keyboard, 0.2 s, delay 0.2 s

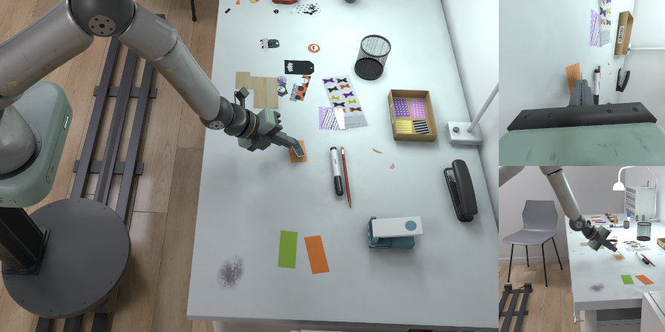R 112 1026 719, 78 62 8, 61 -79 6, 0. Camera 1068, 1 85 53, 100 -1 0

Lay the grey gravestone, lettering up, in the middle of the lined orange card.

> f2
